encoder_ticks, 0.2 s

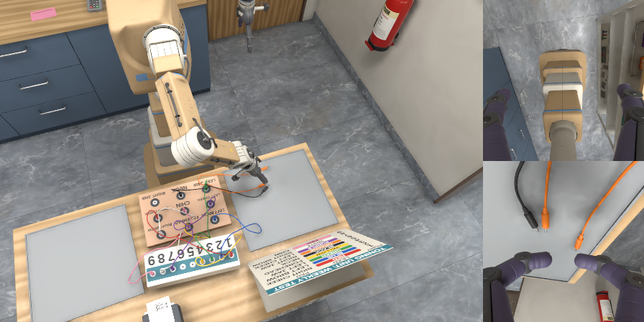R joints 1 84 -51 102 -16 -11 -15, 294 -493 77, 41 12 -91, -29 96 -1, 24, tips 0 -21 130, 0 20 131. L joints 117 -14 -103 77 -76 30 -88, 347 -18 348, 0 0 -100, 0 -100 0, 126, tips 0 75 146, 0 -74 147. Torso joints 690. Base. Camera 21 -1063 1310, 15 45 -88, 97 -26 3
2063,3009,1469,3213,1860,1928,1882,24,0,-21,130,0,20,131,3379,1884,877,2926,1180,2386,1049,126,0,75,146,0,-74,147,690,0,0,2048

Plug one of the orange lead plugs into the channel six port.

2064,3010,1470,3212,1858,1935,1884,23,0,-20,130,0,20,131,3379,1883,877,2925,1180,2386,1048,126,0,75,146,0,-74,147,690,0,0,2048
